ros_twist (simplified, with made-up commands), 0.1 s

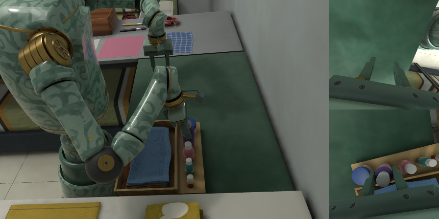R 427 -251 870, 26 -4 -96, -16 -99 -1, 40. L 376 90 908, 0 1 -100, -99 17 0, 45. Base. Camera 343 -954 1537, 2 78 -63, 99 -11 -10

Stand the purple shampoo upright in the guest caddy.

right_twist: {linear: {x: 0.005, y: -0.006, z: -0.015}, angular: {x: 0.00, y: 0.00, z: 0.00}}
right_gripper: {position: 0.037}
left_twist: {linear: {x: 0.000, y: 0.000, z: 0.000}, angular: {x: 0.00, y: 0.00, z: 0.00}}
left_gripper: {position: 0.045}
cmd_vel: {linear: {x: 0.000, y: 0.000}, angular: {z: 0.00}}
